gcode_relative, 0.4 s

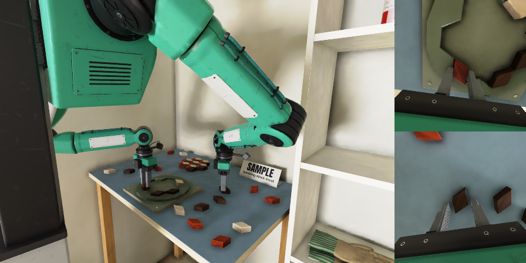R 525 -3 32, 1 1 -100, -75 -66 -1, 42. L 263 205 43, 0 0 -100, 13 -99 0, 28. Camera -94 -607 452, 60 77 -21, 79 -62 0

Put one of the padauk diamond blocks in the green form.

T1 G91 G1 X-0.2 Y-0.2 Z-2.0
T2 G91 G1 X-1.5 Y1.1 Z-2.0 A0.0 B0.0 C0.0 S0.7
